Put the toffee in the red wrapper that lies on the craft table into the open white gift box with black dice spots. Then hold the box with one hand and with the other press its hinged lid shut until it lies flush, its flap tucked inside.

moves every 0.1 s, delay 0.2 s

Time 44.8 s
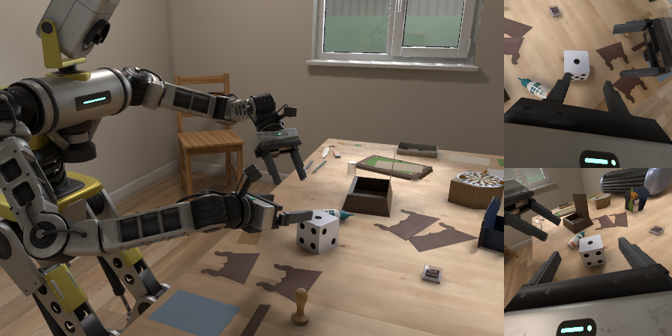C519 R521597472575521563564500423107e409596434 L524593500531571437410500456060e479570600

hold
hold
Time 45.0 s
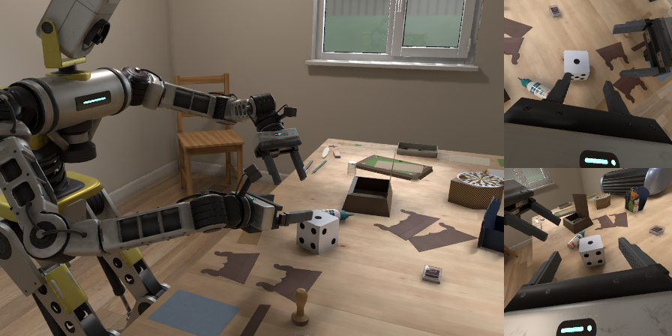C519 R521597472575521563564500423107e409596434 L524593500531571437410500456060e479570600

done
